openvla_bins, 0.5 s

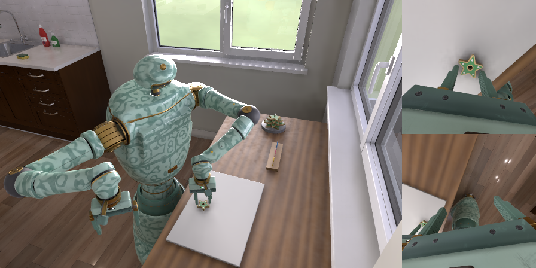R -266 294 868, 3 83 56, -96 18 -21, 110. L 9 294 1188, 4 83 56, -100 6 -1, 46. Base. Camera 943, -4 -83 -56

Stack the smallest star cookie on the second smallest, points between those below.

128 128 128 128 128 128 255 128 131 130 128 128 128 108 128 128 128
